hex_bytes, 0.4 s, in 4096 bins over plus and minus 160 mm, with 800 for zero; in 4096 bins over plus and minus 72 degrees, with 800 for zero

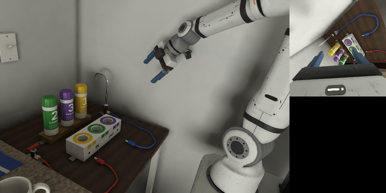R 54 231 816, -52 79 32, 36 54 -76, 95. Base. Camera 562, 5 40 92, 99 -13 0

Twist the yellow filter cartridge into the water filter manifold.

66674B96377582464E2C3800800800
